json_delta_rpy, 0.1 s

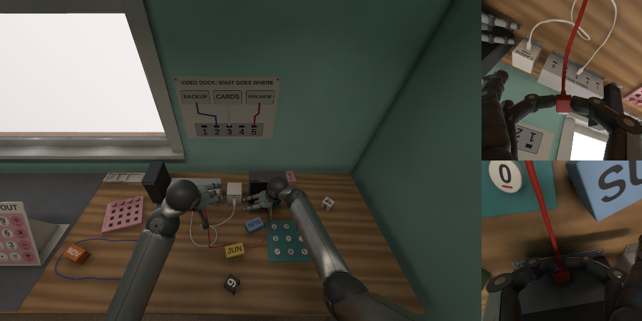R 622 -111 784, 26 9 -96, 1 100 10, 2, tips 0 -13 128, 23 99 133, 0 7 128, -23 99 132. L 528 141 974, 52 1 -85, -33 92 -19, 16, tips 0 20 129, 23 -78 145, 0 -14 131, -23 -77 146. Base. Head 0 44. Camera 135 0 1554, 72 0 -70, 0 -100 0

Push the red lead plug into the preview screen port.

{"right": {"position": {"x": -2.8, "y": -1.1, "z": 0.4}, "grip": 0.00, "index": {"index_x": 0.0, "index_y": -2.7, "index_z": 2.2}, "middle": {"middle_x": 0.0, "middle_y": 1.0, "middle_z": 0.6}, "ring": {"ring_x": 0.0, "ring_y": -2.2, "ring_z": 2.0}}, "left": {"grip": 0.01}}
